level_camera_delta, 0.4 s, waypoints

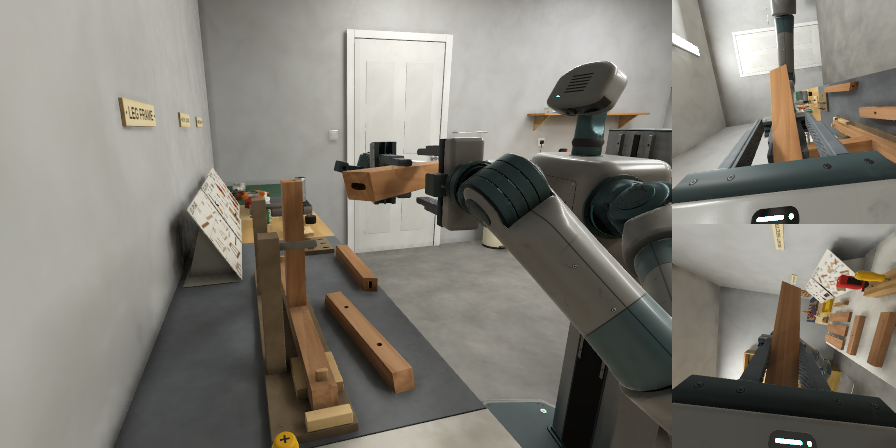R 117 90 636, 13 -5 -99, 1 100 -5, 43. L 162 90 662, -11 6 99, 2 100 -6, 77. Base. Camera 514, 0 26 97, 100 1 0

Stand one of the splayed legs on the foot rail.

R501500501501500500490 L496502538501499499479 B500500500
